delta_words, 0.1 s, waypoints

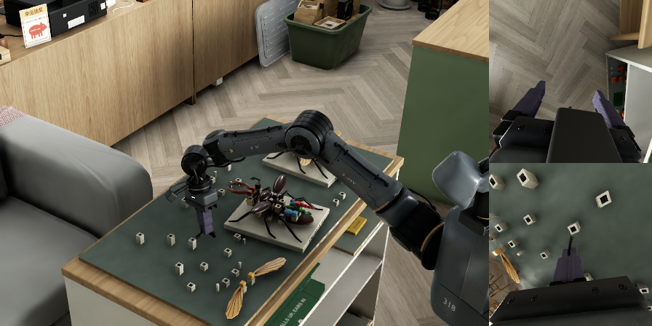R -84 1206 1554, 14 98 -16, -63 21 75, 3. L 195 1404 930, 0 100 0, -55 0 84, 94. Base. Camera 2110, 1 54 84, 100 -2 0

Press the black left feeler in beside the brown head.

R right 1 down 1 tipaway 0 close 3 L right 1 B501500500
